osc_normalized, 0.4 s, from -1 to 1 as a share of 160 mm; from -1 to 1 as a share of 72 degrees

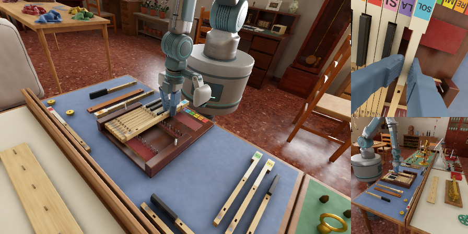R 393 -77 793, 1 3 -100, 31 95 3, 11. Base. Camera 920 119 1196, -76 -25 -60, -39 92 10

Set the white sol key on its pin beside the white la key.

[-0.001, 0.008, -0.008, 0.000, 0.001, -0.003, 1.00, 0.000, 0.000, 0.000]
